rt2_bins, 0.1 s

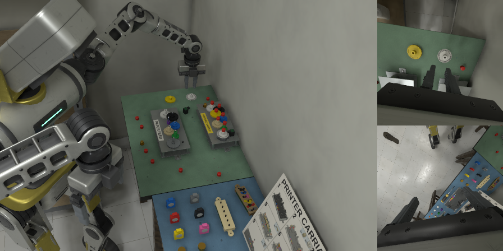R 379 -140 437, 0 0 -100, 0 100 0, 110. L 174 700 83, 0 -1 -100, 79 61 0, 24. Base. Camera 733 -484 1129, -30 64 -70, 88 47 5

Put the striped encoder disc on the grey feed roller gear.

0 128 128 128 128 128 128 0 128 132 118 128 128 122 199 128 128 128
